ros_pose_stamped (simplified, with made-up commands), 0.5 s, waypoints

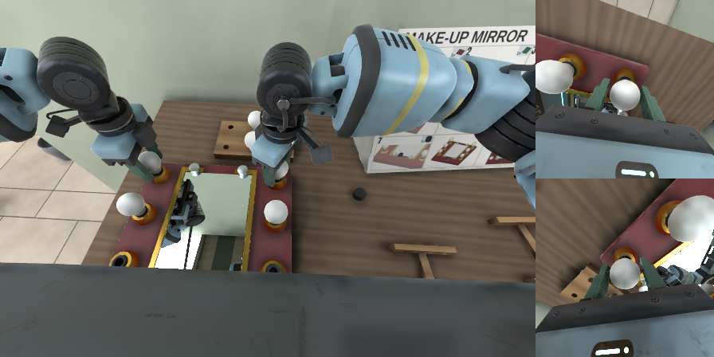R 448 -10 871, 0 1 -100, -85 52 1, 52. L 453 270 871, 0 0 -100, 100 3 0, 52. Base. Camera 201 3 1238, 52 2 -85, 4 -100 0
right_pose: {position: {x: 0.4478, y: -0.0101, z: 0.8708}, orientation: {x: -0.488, y: 0.873, z: 0.003, w: 0.000}}
right_gripper: {position: 0.0525}
left_pose: {position: {x: 0.4528, y: 0.2703, z: 0.8714}, orientation: {x: -0.698, y: -0.717, z: 0.000, w: 0.001}}
left_gripper: {position: 0.0521}
base: {forward: 0.0000, left: 0.0000, turn_left: 0.000}

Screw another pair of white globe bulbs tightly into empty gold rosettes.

right_pose: {position: {x: 0.4484, y: -0.0100, z: 0.8709}, orientation: {x: -0.104, y: 0.995, z: -0.001, w: -0.002}}
right_gripper: {position: 0.0405}
left_pose: {position: {x: 0.4522, y: 0.2702, z: 0.8714}, orientation: {x: -0.916, y: -0.402, z: 0.000, w: 0.001}}
left_gripper: {position: 0.0401}
base: {forward: -0.0001, left: 0.0001, turn_left: 0.000}
